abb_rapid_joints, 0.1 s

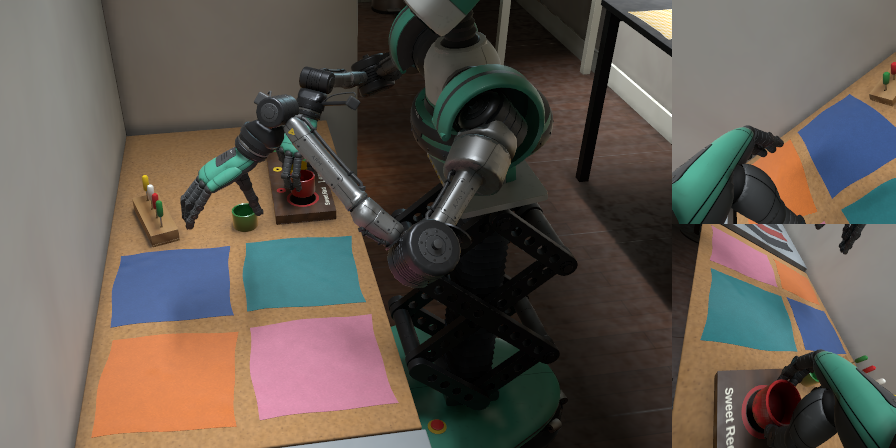R joints 29 51 -32 139 55 -76 8, 369 -90 878, -1 0 -100, 61 79 0, 49, tips 15 14 124, 24 78 125, 6 79 125, -10 43 56, -22 42 51. L joints 58 49 -25 113 50 -98 34, 540 254 1026, 0 0 -100, -100 0 0, 96, tips 15 12 123, 21 -106 124, 4 -106 125, -12 -107 122, -28 -104 102. Torso joints 221. Base. Camera 500 1403 1763, -11 -82 -56, -99 15 -1
T_ROB_R: MoveAbsJ [28.7,51.2,-32.1,138.7,55.4,-75.6,7.8], vmax, fine, tool0;
T_ROB_R: g_MoveTo 49.0;
T_ROB_R: Set_thumb [14.5,14.4,124.1];
T_ROB_R: Set_index [23.6,78.2,125.1];
T_ROB_R: Set_middle [6.3,78.7,125.1];
T_ROB_R: Set_ring [-10.2,42.7,55.9];
T_ROB_R: Set_little [-21.9,41.8,50.5];
T_ROB_L: MoveAbsJ [58.2,48.5,-24.9,112.7,49.9,-98.4,33.5], vmax, fine, tool0;
T_ROB_L: g_MoveTo 96.0;
T_ROB_L: Set_thumb [15.1,12.0,123.1];
T_ROB_L: Set_index [21.1,-105.7,124.2];
T_ROB_L: Set_middle [4.0,-106.2,125.3];
T_ROB_L: Set_ring [-12.5,-106.9,121.5];
T_ROB_L: Set_little [-28.1,-104.5,102.2];
Set_torso [221.5];
Set_base [0.0,0.0,0.0];

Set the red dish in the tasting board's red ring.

T_ROB_R: MoveAbsJ [27.8,51.3,-32.5,138.4,54.6,-74.6,7.5], vmax, fine, tool0;
T_ROB_R: g_MoveTo 34.2;
T_ROB_R: Set_thumb [16.0,29.0,122.1];
T_ROB_R: Set_index [22.8,70.6,124.2];
T_ROB_R: Set_middle [6.2,71.0,123.3];
T_ROB_R: Set_ring [-10.6,42.2,55.7];
T_ROB_R: Set_little [-21.4,41.9,50.4];
Set_base [-0.1,-0.2,0.0];
